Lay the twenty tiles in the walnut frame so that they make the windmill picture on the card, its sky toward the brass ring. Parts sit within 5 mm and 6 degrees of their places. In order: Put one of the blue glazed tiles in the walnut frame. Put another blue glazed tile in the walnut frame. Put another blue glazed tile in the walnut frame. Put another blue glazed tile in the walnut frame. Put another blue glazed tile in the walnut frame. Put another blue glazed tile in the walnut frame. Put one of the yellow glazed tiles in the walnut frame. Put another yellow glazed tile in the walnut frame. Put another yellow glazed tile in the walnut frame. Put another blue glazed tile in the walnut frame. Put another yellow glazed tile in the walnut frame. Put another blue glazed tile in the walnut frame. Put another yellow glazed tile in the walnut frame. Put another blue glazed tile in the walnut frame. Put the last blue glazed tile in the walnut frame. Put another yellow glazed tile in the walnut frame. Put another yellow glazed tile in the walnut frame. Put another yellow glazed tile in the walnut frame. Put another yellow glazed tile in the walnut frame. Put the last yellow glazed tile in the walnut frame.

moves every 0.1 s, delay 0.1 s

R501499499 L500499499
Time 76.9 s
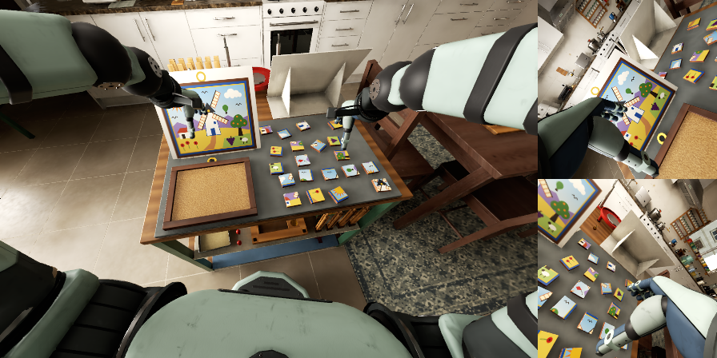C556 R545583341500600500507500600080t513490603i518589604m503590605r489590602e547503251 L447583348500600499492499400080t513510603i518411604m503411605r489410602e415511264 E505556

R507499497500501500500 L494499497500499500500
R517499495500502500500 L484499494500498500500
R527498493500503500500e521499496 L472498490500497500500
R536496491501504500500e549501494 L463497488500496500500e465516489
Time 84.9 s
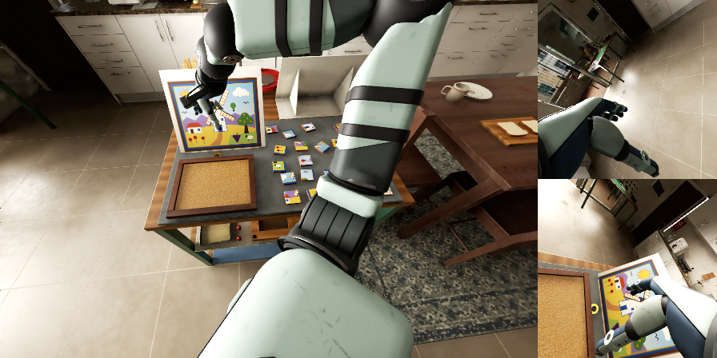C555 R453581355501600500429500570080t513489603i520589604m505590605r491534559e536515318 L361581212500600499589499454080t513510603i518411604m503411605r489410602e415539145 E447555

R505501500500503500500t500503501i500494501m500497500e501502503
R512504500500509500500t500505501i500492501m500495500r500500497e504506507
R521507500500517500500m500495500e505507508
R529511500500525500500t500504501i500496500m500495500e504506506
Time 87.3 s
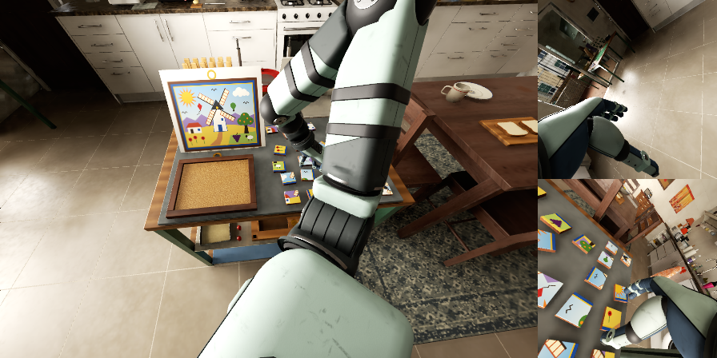C555 R535617340500600500595500469067t513499604i520579606m505580606r492534556e532515319 L361581212500600499589499454080t513510603i518411604m503411605r489410602e415539145 E447555

R536517482500536500500e505502502
R536517481499536500500e505504504
R534516482499534500500e506505505
R529514484500530500500e505505506
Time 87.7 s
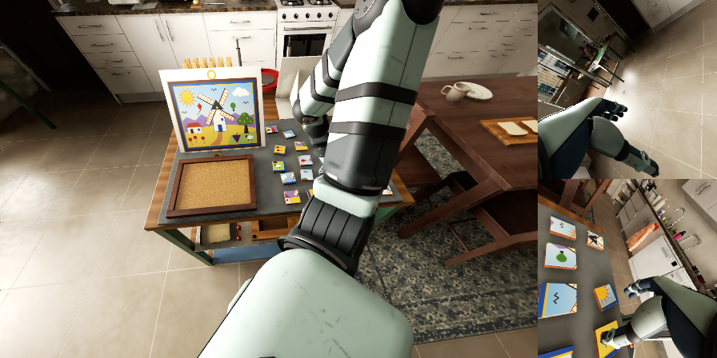C555 R550624333500600500567500426067t513499604i520579606m505580606r492534556e535517321 L361581212500600499589499454080t513510603i518411604m503411605r489410602e415539145 E447555

R522511487500523500500e505505505
R515507490500516500500e504504504
R509504494500509500500e502503503
R505501497500505500500e498501502
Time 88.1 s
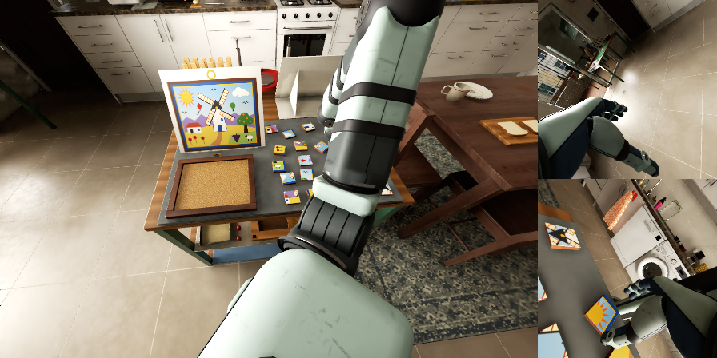C555 R559629328500600500541500409067t513499604i520579606m505580606r492534556e537519322 L361581212500600499589499454080t513510603i518411604m503411605r489410602e415539145 E447555

R503500498e496501501
Re497500501
hold
hold
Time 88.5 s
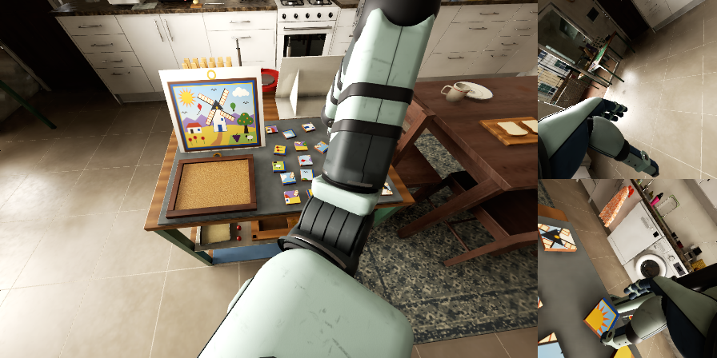C555 R560629328500600500539500408067t513499604i520579606m505580606r492534556e536519323 L361581213500600499589499454080t513510603i518411604m503411605r489410602e415539145 E447555

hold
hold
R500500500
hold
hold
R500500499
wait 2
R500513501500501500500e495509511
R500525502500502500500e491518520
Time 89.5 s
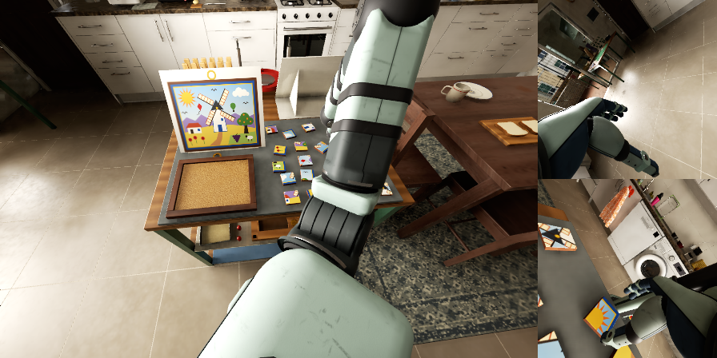C555 R559629328500600500539500408067t513499604i520579606m505580606r492534556e536519323 L361581213500600499589499454080t513510603i518411604m503411605r489410602e415539145 E447555

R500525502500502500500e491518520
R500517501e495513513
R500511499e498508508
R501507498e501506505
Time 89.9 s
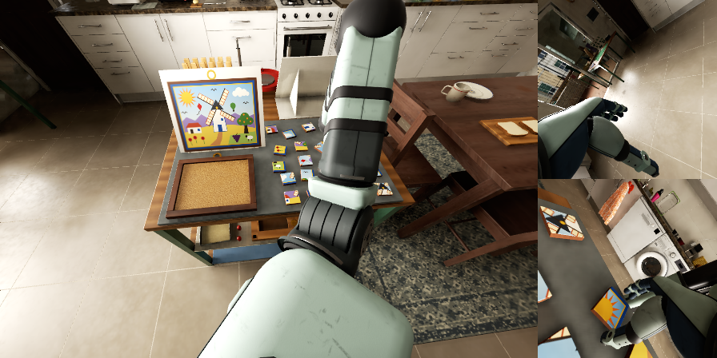C555 R559638328501600500537499407067t513499604i520579606m505580606r492534556e533526330 L361581212500600499589499454080t513510603i518411604m503411605r489410602e415539145 E447555

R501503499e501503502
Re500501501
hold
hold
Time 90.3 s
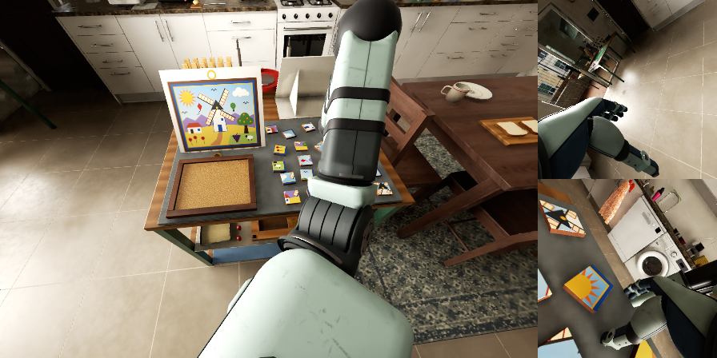C555 R559640329500600500537500407068t513499604i520579606m505580606r492534556e533527332 L361581213500600499589499454080t513510603i518411604m503411605r489410602e415539146 E447555

R501492500e491495496
R501483500i500500499e483489491
R500478499e484486488
R500479498e489486488
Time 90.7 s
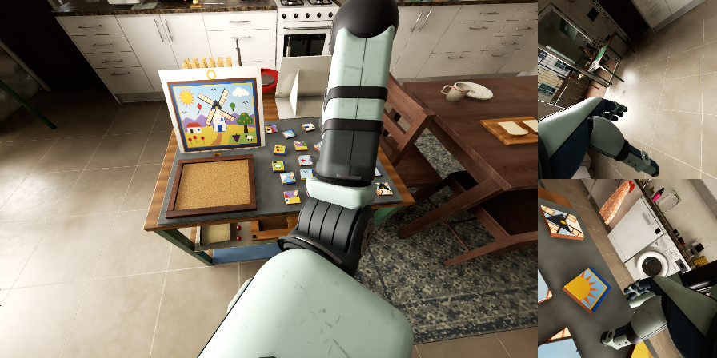C555 R559636329500600500537500407067t513499604i520579606m505580606r492534556e530524330 L361581212500600499589499454080t513510603i518411604m503411605r489410602e415539145 E447555

R501485499i500501500e491491492
R501492499e491496496
R501497500e491500499
Re492501501
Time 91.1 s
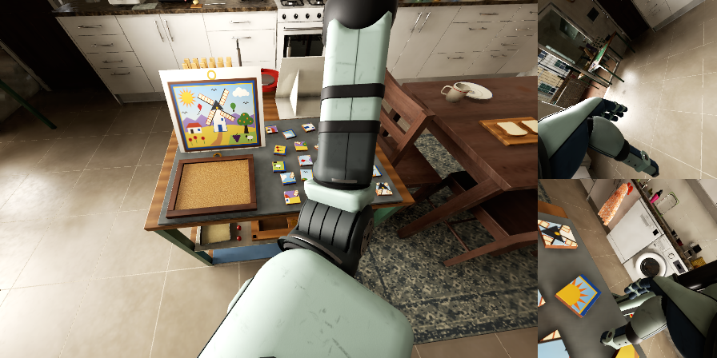C555 R559630329500600500537500407068t513499604i520580605m505580606r492534556e526520326 L361581213500600499589500454080t513510603i518411604m503411605r489410602e415539145 E447555

hold
hold
hold
R506498502
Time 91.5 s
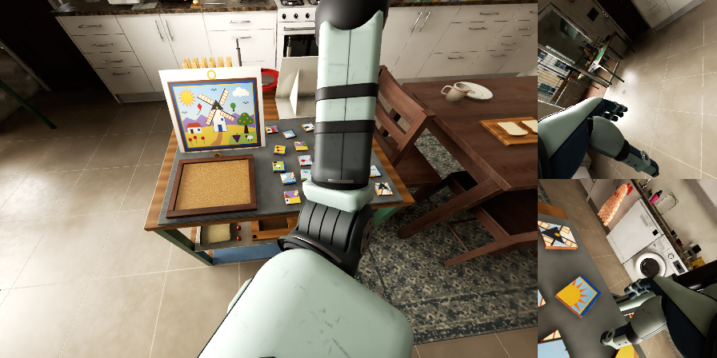C555 R559630329500600500537500407068t513499604i520580605m505580606r492534556e524521326 L361581212500600499589499454080t513510603i518411604m503411605r489410602e415539145 E447555

R511496505500499501500
R517496508500498501500
R521496510500497500500
R521497511500497500500
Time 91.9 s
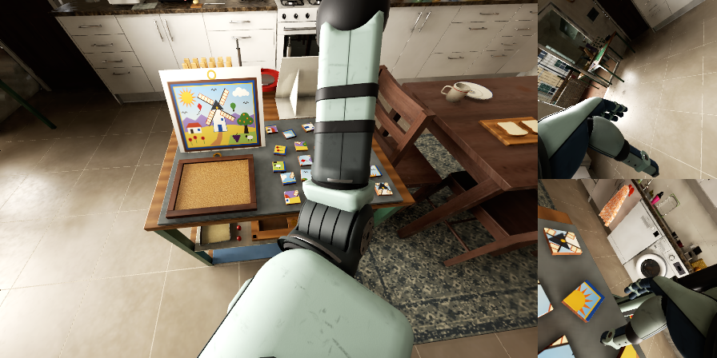C555 R563629331500600500539500408068t513499604i520580605m505580606r492534556e525521327 L361581212500600499589499454080t513510603i518411604m503411605r489410602e415539145 E447555

R518498510500497501500
R514499507
R510499504500498500500
R506499502
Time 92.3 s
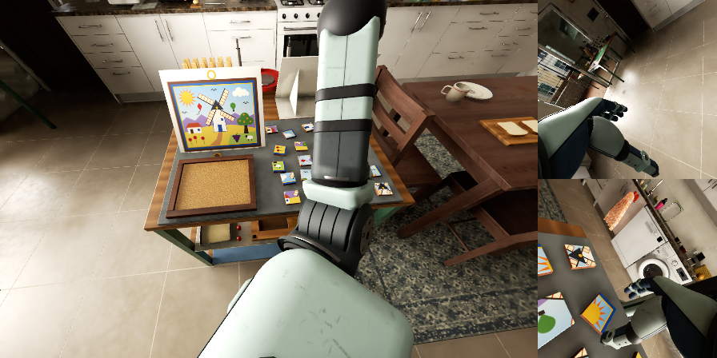C555 R570628335499600500542500409068t513499604i520580605m505580606r492534556e526523329 L361581212500600499589499454080t513510603i518411604m503411605r489410602e415539145 E447555

hold
R501500500
hold
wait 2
R500515499501500500500
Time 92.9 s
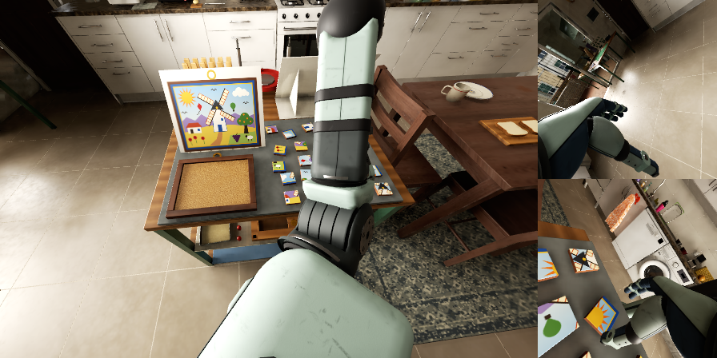C555 R572628336499600500544500410068t513499604i520580605m505580606r492534556e526524330 L361581212500600499589499454080t513510603i518411604m503411605r489410602e415539145 E447555

R500528499501499499500
R501527500
R501519500
R500512499
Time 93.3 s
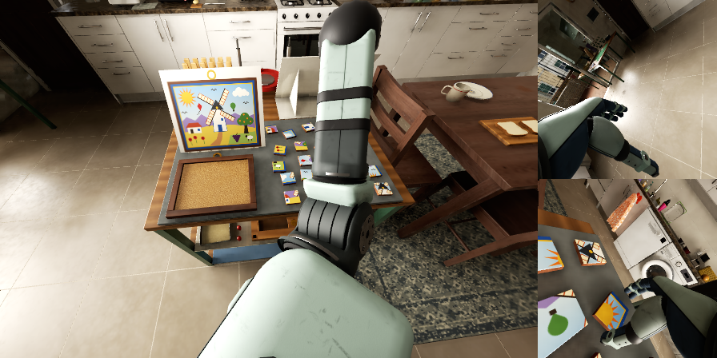C555 R572636336500600500544500410068t513499604i520580605m505580606r492534556e528529334 L361581212500600499589499454080t513510603i518411604m503411605r489410602e415539145 E447555

R500507499
hold
hold
hold
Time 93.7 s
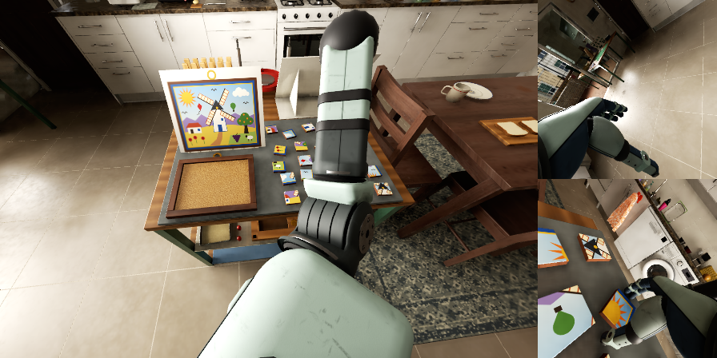C555 R572639336501600500544500410068t513499604i520580605m505580605r492534556e530532336 L361581213500600499589499454080t513510603i518411604m503411605r489410602e415539145 E447555

R500501500t500502500i500497500m500498500
R500499500501499502500t500504500
Rt500509501i500495501m500495500r500500498
Rt500514500i499493501m500492500
Rt500514500i499492501m500492500r500500497
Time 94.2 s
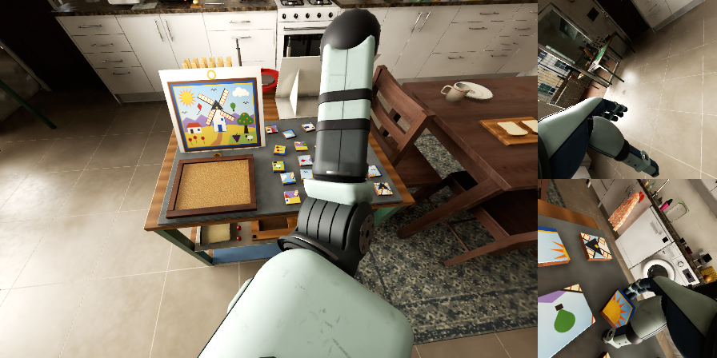C555 R572639336499600500545501411062t513503605i520577605m505578605r492534555e530531335 L361581212500600499589499454080t513510603i518411604m503411605r489410602e415539145 E447555

Rt501511499i500493500m500493500
Rt501510498i500491499m500493499r500500498
Ri500491499m500493499r500500498
Rt500510498m500492499r500500498
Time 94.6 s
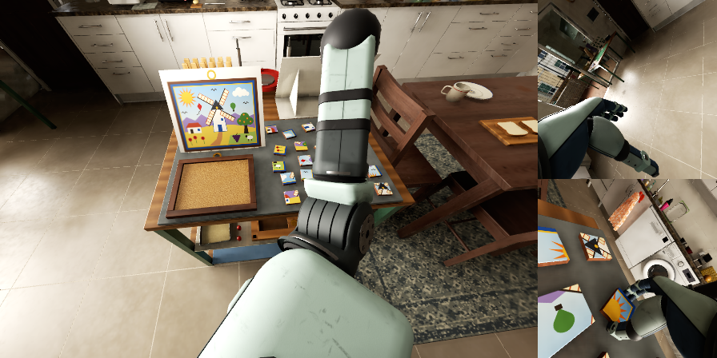C555 R572639336499600501545501411046t513513605i520571606m505572605r492534552e530531335 L361581213500600499589499454080t513510603i518411604m503411605r489410602e415539145 E447555

Rt500512498i500492499r500500498
Rr500500498
Rr500500498
R501498499
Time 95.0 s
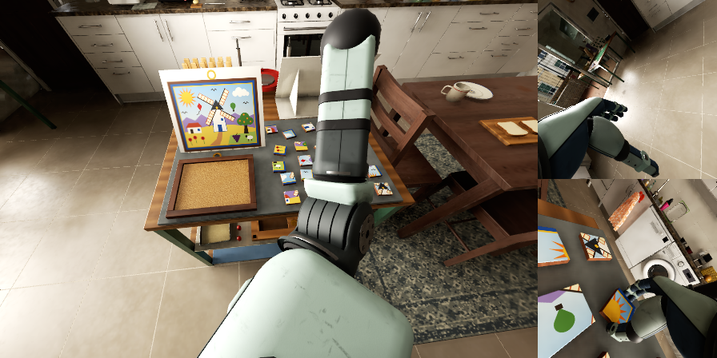C555 R572639336499600501545501411045t513512604i520569605m505570605r492534550e530531335 L361581212500600499589499454080t513510603i518411604m503411605r489410602e415539145 E447555

R501491499500501499500
R499483500499499499500t501513499i499494500r500501499
R490480505499490499500
R479482511500480500500
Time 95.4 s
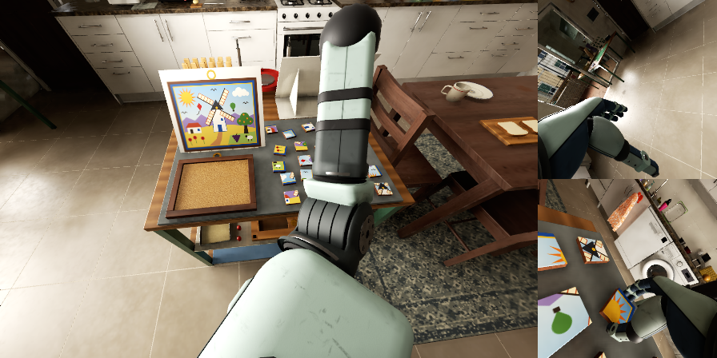C555 R572636336500600500545500411045t512511604i520569605m506570605r492534549e528529333 L361581212500600499589500454080t513510603i518411604m503411605r489410602e414539145 E447555

R469485515500471500500
R463489518500466500500r500501499
R461493519500464500500
R461497518501464500500e454498481
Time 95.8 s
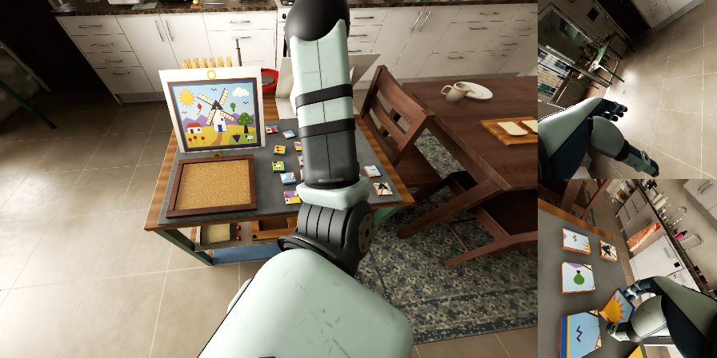C555 R560630342500600500575499434045t513512604i520570605m505570605r492535548e512524328 L361581213500600499589499454080t513510603i518411604m503411605r489410602e415539145 E447555

R462499516501464501500e457500479
R462499515500465501500e463500478
R461499515500465501500
R461499514500464500500
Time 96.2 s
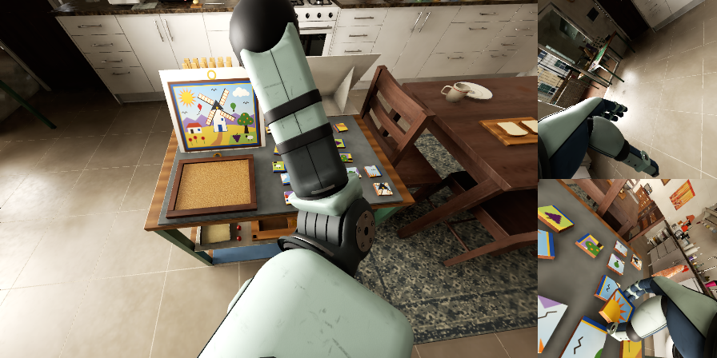C555 R543629349500600500598500480045t513512604i520570605m505570605r492536547e494524319 L361581212500600499589499454080t513510603i518411604m503411605r489410602e415539145 E447555

R460499513500464500500
R460499512500464501500
R460500512501465501500
R461500511501465501500
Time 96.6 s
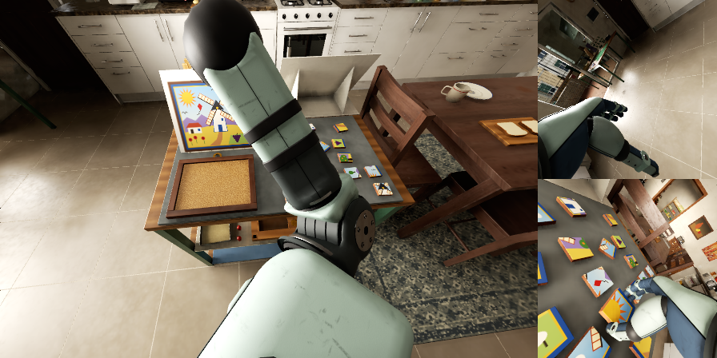C555 R525629355500600499595500533045t513512604i520570605m505570605r492536547e483524309 L361581212500600499589499454080t513510603i518411604m503411605r489410602e415539145 E447555

R460500509500464501500
R459499508500464501500
R459499507500464500500
R459500506500464500500t502513498r500501500
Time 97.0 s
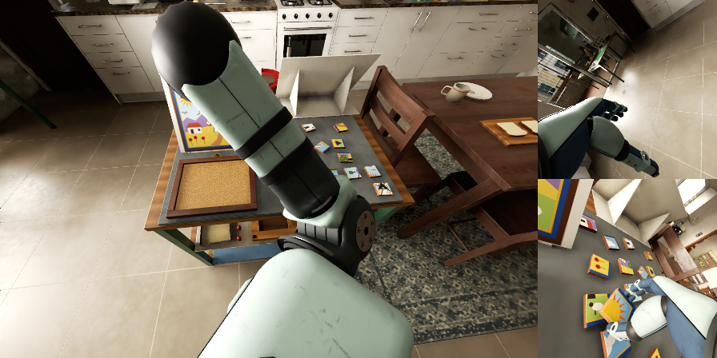C555 R508629358500600500566500575045t513512604i520570605m505570605r492536547e479523301 L361581212500600499589499454080t513510603i518411604m503411605r489410602e415539145 E447555

R459500505500464501500
R459500505500464501500
R459500504500464501500
R459500502500465501500e506498505
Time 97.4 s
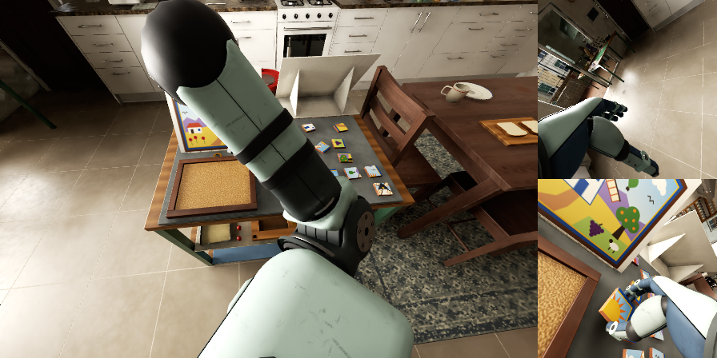C555 R490629361500600500519500598045t514512604i520570605m505570605r492536547e479522299 L361581212500600499589499454080t513510603i518411604m503411605r489410602e415539145 E447555

R459499501500465501500
R458499500500464501500
R458499499500464501500
R458500498500464500500
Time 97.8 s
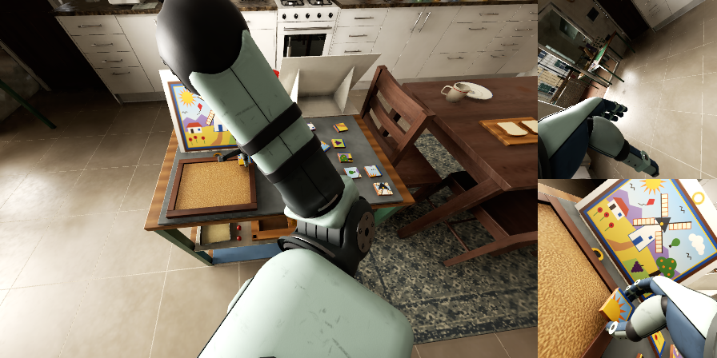C555 R472629361500600500468500595045t514512604i520570605m505570605r492536547e482521302 L361581212500600499589499454080t513510603i518411604m503411605r489410602e415539145 E447555

R458500497500464500500
R458499496500464501500
R458499495500464501500
R458499494500464501500
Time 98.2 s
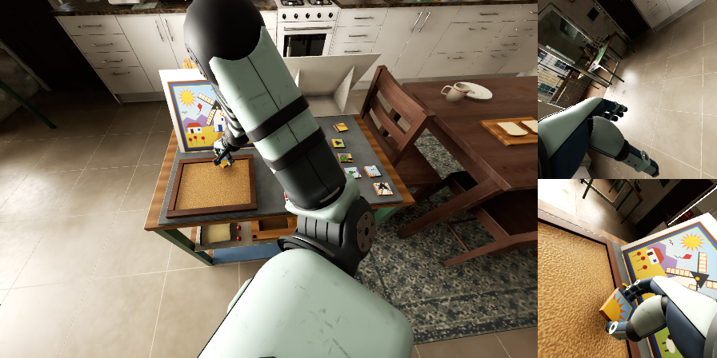C555 R453629359500600500425500566045t514512604i520570605m505570605r492536547e486522310 L361581212500600499589499454080t513510603i518411604m503411605r489410602e415539145 E447555

R457499493500464501500
R458499493500465501500
R463500493500469500500t499513498
R470501494500475500500
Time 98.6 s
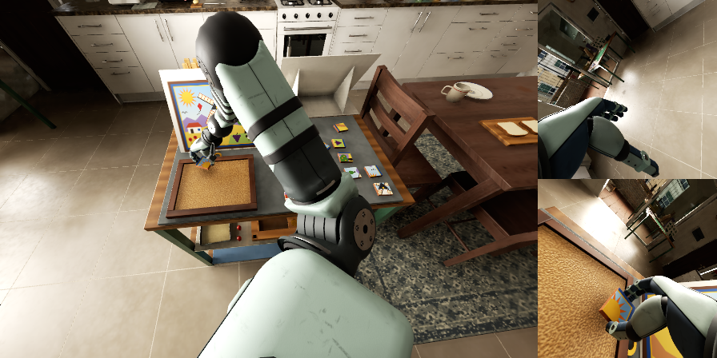C555 R435629356500600500402500519045t514512604i520570605m505570605r492536547e484529317 L361581212500600499589500454080t513510603i518411604m503411605r489410602e415539145 E447555

R478503495500481501500
R486504496500488501500
R494504498500494501500
R499502499
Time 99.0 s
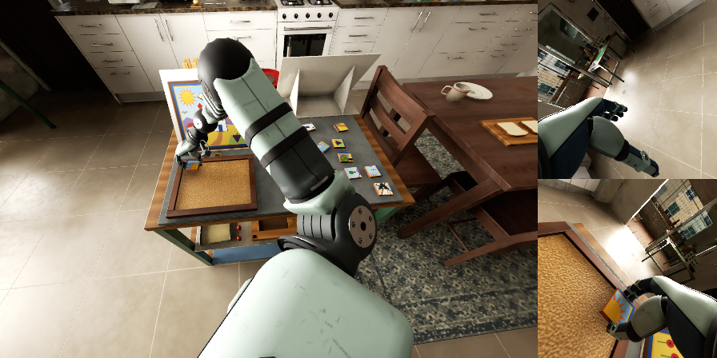C555 R425631354500600500401500490045t512512604i520570605m505570605r492536547e482536321 L361581212500600499589499454080t513510603i518411604m503411605r489410602e415539145 E447555

R501501500
hold
hold
hold
R501503504503500499500
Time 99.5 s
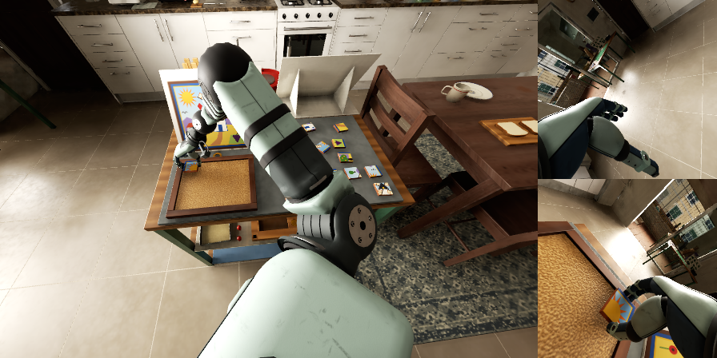C555 R424632354500600500401500488045t512512604i520570605m505570605r492536547e481537322 L361581212500600499589499454080t513510603i518411604m503411605r489410602e415539145 E447555

R500507507505500498500t502513499
R500509505
R501509502
R501508502501500500500
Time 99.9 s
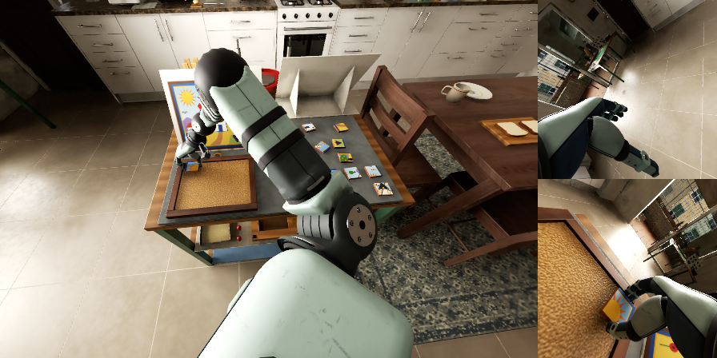C555 R424635356502600504401502488045t513512605i520570605m505570605r492536547e480539321 L361581212500600499589499454080t513510603i518411604m503411605r489410602e415539145 E447555

R501506504t500510499i500495500m500495499
R500503503t500503500i500498500m500498500
R500500501499500502500t500499500i500501500m500501500
R500497501496500509500
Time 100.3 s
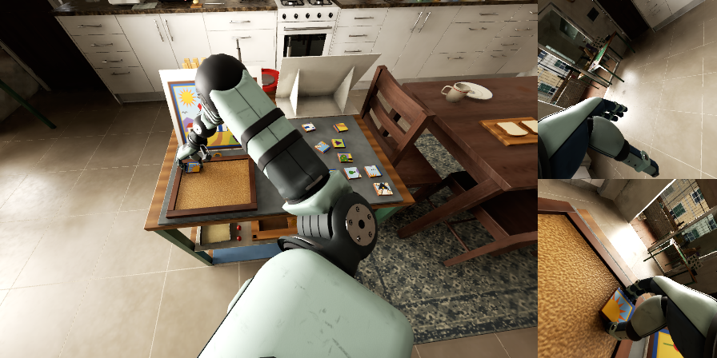C555 R424637357501600505401502488046t513511605i520570605m506570605r492536547e479541322 L361581212500600499589500454080t513510603i518411604m503411605r489410602e415539145 E447555

R500495500493500515500i500502500m500501500
R496495500494500515500t500499500m500501500
R490496499497500510500t500497500i500503500m500503500
R489497498t500496500
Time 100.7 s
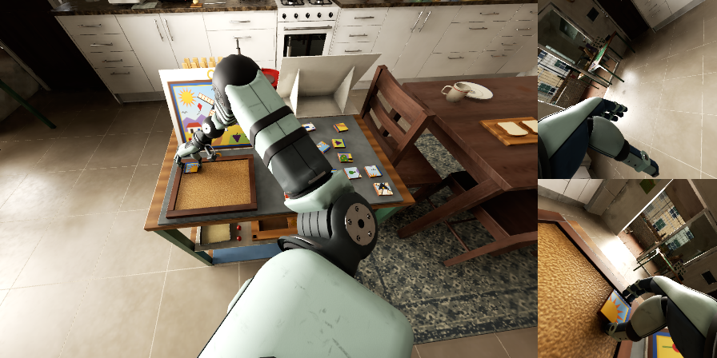C555 R421635356484599497402483488049t513509605i520572605m506571605r492536547e484544328 L361581212500600499589499454080t513510603i518411604m503411605r489410602e415539145 E447555

R491498498i500501500m500502500
R495499499t500499500
R499499499500500501500
hold
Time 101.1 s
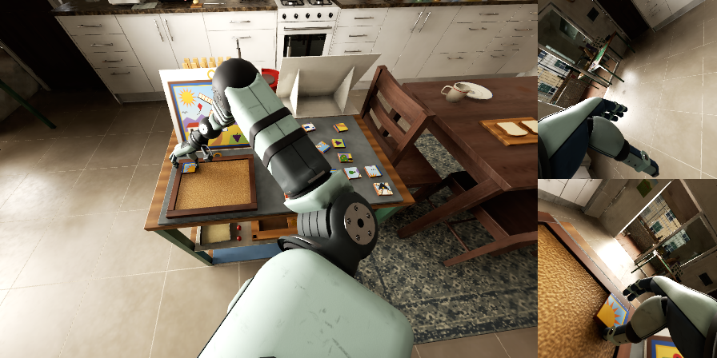C555 R418635356482598497402482488057t513503605i520573605m506574605r492536547e483545329 L361581212500600499589499454080t513510603i518411604m503411605r489410602e415539145 E447555

R500500500t500504500
R500500500t500505500
R501499500t500501500i500503500m500503500r500499502
R503496500501499500500t500501500r500498505
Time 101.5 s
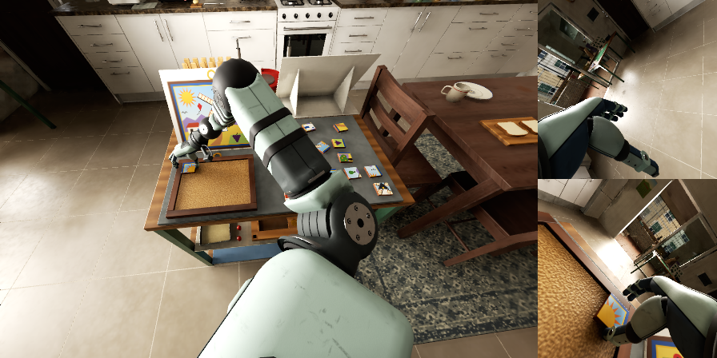C555 R418635356481598497402481488057t513503605i520573605m506574605r492536547e483545329 L361581212500600499589499454080t513510603i518411604m503411605r489410602e415539145 E447555

R508493500501501500500t500499500r500498506
R521489502501508500500r500498505
R535487505500517500500r500499504e511473491
R549489509500524500500e515470490
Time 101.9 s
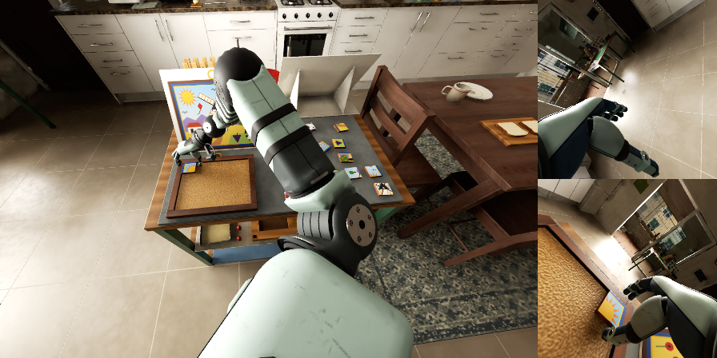C555 R424632357481598500402481495060t513503605i520576605m506577605r492534553e485541327 L361581212500600499589499454080t513510603i518411604m503411605r489410602e416539145 E447555

R557493511500529499500
R561498512499531498500
R561500512499532498500
R561500512498532497500
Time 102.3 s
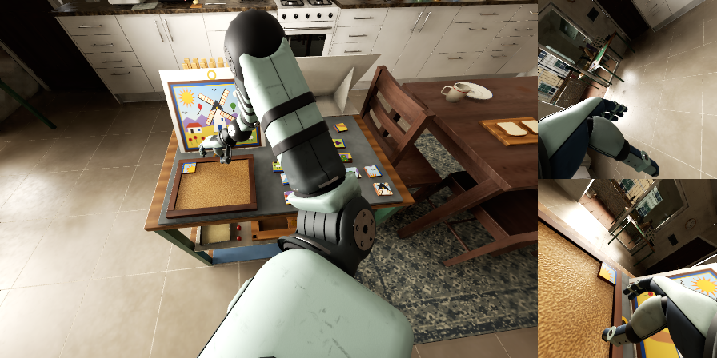C555 R447629363483598507409482537061t513503605i520576605m506577605r492534555e493529324 L361581212500600499589499454080t513510603i518411604m503411605r489410602e415539145 E447555

R561500513498532496500
R561500513497532496500
R561500513497532496500
R560500514496532496500
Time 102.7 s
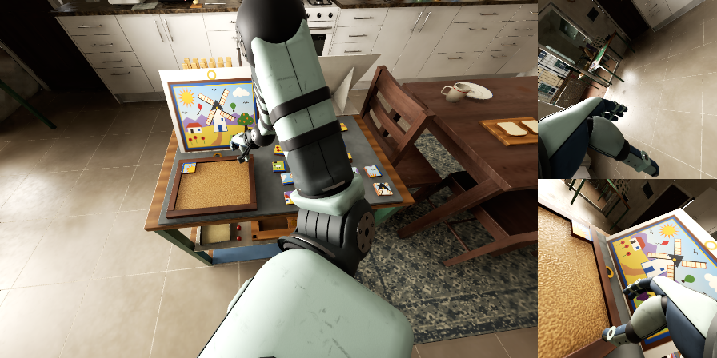C555 R473629369492599509435488575061t513503605i520576605m506577605r492534555e498522320 L361581212500600499589499454080t513510603i518411604m503411605r489410602e415539145 E447555

R561500514495532497500
R561500514495533498500
R561501514495532498500
R561501514496532499500
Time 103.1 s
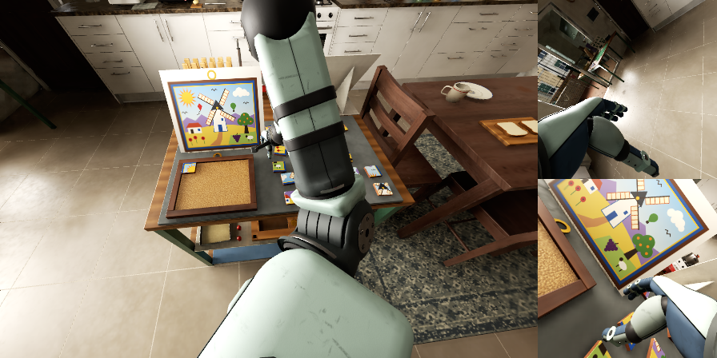C555 R498629375498600505476495597061t513503605i520576605m506577605r492534555e500520319 L361581212500600499589499454080t513510603i518411604m503411605r489410602e415539145 E447555

R562500514497532499500
R561500514497532499500
R561500514498533500500
R561501513499533500500
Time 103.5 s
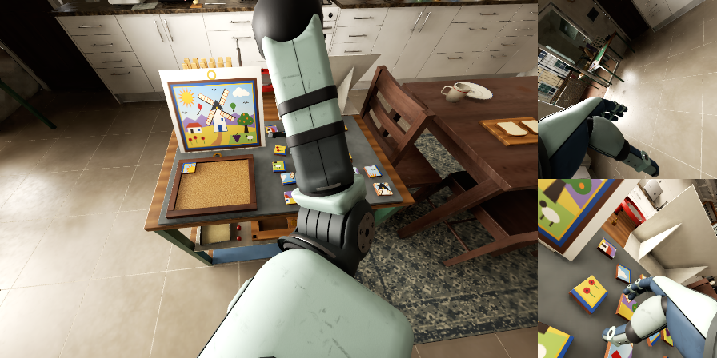C555 R524629381500600500522500598061t513503605i520576605m506577605r492534555e503522322 L361581212500600499589499454080t513510603i518411604m503411605r489410602e415539145 E447555

R561501513500532499500
R553502511500528499500
R544502509500523500500
R531502507500516500500
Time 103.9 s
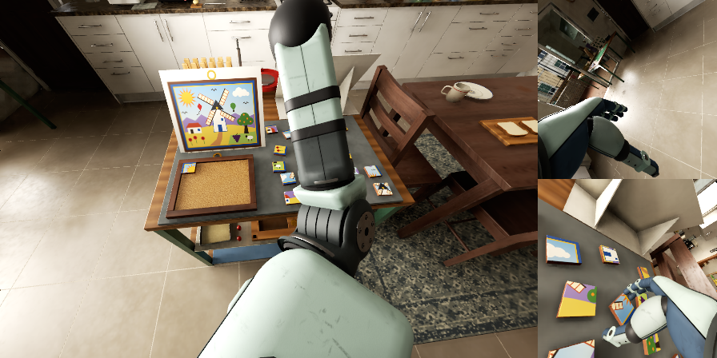C555 R547630386500600499561501579061t513503605i520576605m506577605r492534555e508526329 L361581212500600499589499454080t513510603i518411604m503411605r489410602e415539145 E447555

R520502504500510499500
R510501501500506499500
R505500500
hold
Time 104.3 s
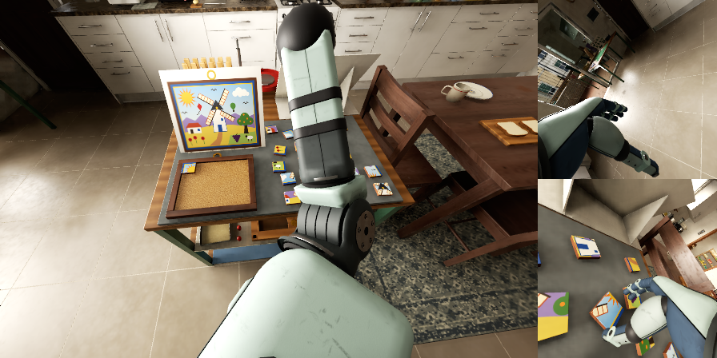C555 R554631388500600499572500570061t513503605i520576605m506577605r492534555e511529332 L361581212500600499589499454080t513510603i518411604m503411605r489410602e415539145 E447555

hold
hold
R501509501501501501500
R501517503t500501500i500499500m500498500
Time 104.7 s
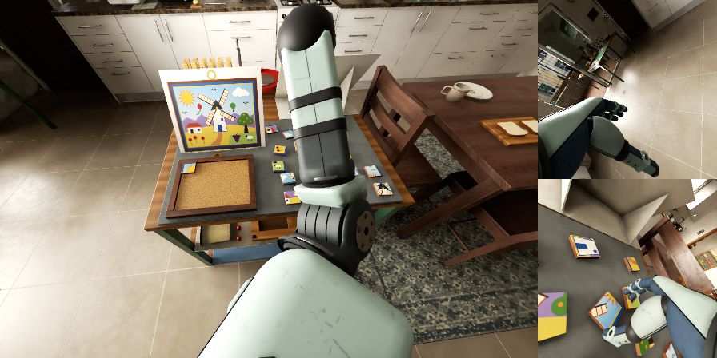C555 R555631388500600500572500570061t513503605i520576605m506577605r492534555e511529332 L361581212500600499589499454080t513510603i518411604m503411605r489410602e415539145 E447555

R501520502t500505500i500495500m500495500
R500516501t500508500i500492500m500491500
R500509499t499505500i500494500m500495500
Rt499504500i500495500m500495500
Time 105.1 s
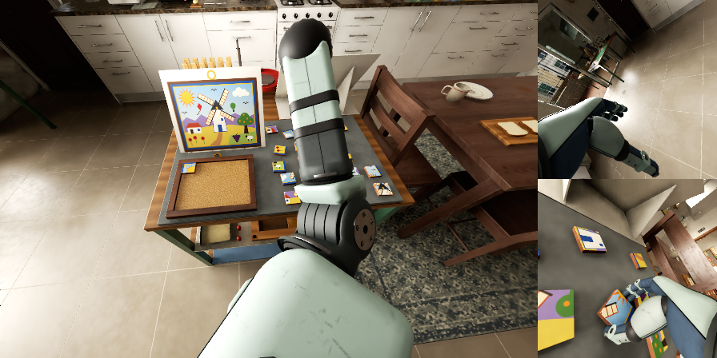C555 R555639389500600500572500569050t513508605i520571605m506571605r492534555e512534336 L361581212500600499589499454080t513510603i518411604m503411605r489410602e415539145 E447555

Rt500499500i500499500m500499500
Rt500505500i500498500m500498500
Rt501510499i499496499m500496499r500500498
Rt501514499i499495500m499494499
R500498500i499495500r500500497
